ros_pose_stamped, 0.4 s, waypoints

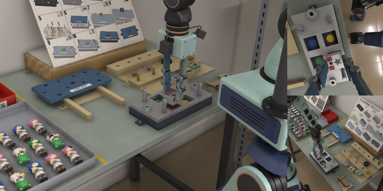R 296 169 888, 1 0 -100, -96 -26 -1, 39. Base. Camera -579 741 1436, 77 -42 -48, -47 -88 2
pose: {position: {x: 0.2964, y: 0.1695, z: 0.8876}, orientation: {x: -0.795, y: 0.607, z: -0.002, w: 0.004}}
gripper: {position: 0.0389}
base: {forward: 0.0000, left: 0.0000, turn_left: 0.000}

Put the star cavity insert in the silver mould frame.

pose: {position: {x: 0.2957, y: 0.1705, z: 0.8786}, orientation: {x: -0.795, y: 0.606, z: -0.002, w: 0.004}}
gripper: {position: 0.0297}
base: {forward: 0.0000, left: 0.0001, turn_left: 0.000}
